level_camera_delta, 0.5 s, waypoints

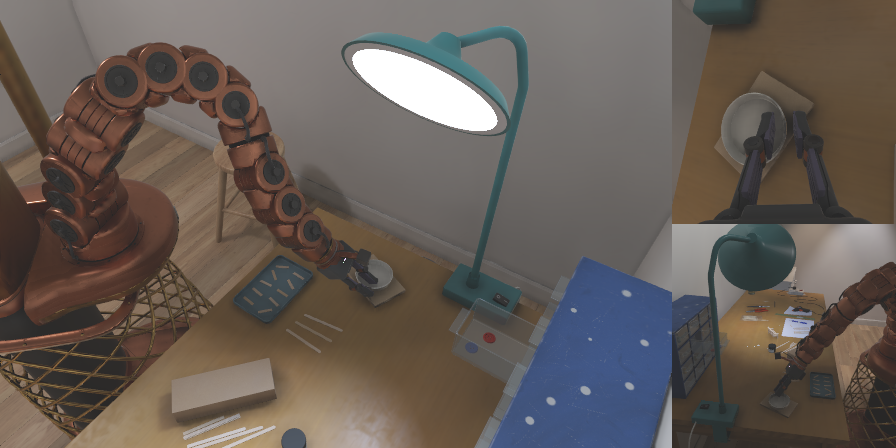R 45 892 697, 62 78 -1, -35 27 -90, 20. Camera 928, -2 71 71, 100 3 0

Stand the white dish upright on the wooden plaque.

R486469500499500500540
